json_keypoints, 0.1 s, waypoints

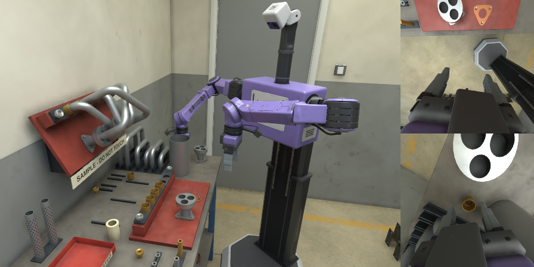R 280 -453 863, 0 0 -100, 7 100 0, 58. L 404 71 1051, 0 0 -100, -87 -50 0, 81. Base. Camera 1061 717 1523, -57 -74 -36, -79 61 2
{"right": {"points": [279.7, -453.0, 982.8, 277.2, -492.1, 862.8, 282.8, -414.0, 862.7]}, "left": {"points": [404.1, 71.3, 1171.4, 359.9, 45.8, 1051.6, 447.6, 96.5, 1051.2]}, "base": [0.0, 0.0, 0.000]}

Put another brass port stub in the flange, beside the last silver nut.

{"right": {"points": [281.3, -450.2, 958.5, 278.9, -489.4, 838.5, 284.5, -411.2, 838.5]}, "left": {"points": [404.2, 71.0, 1171.4, 360.0, 45.8, 1051.5, 447.6, 96.6, 1051.3]}, "base": [0.0, 0.0, 0.001]}
